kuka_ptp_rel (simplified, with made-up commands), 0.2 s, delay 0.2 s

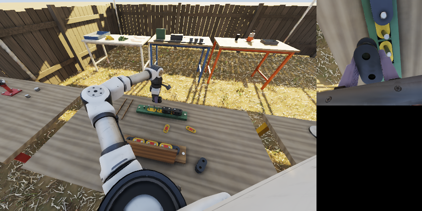R joints -21 100 99 81 79 83 61, 803 -193 99, 0 -1 -100, -87 49 -1, 36. Torso joints 674. Base. Camera 248 -25 618, 67 -22 -71, -31 -95 0

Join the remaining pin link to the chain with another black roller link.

PTP_REL {A1 -1.02, A2 -0.24, A3 0.40, A4 2.06, A5 0.73, A6 -0.91, A7 -0.99}
GRIP(24.7)
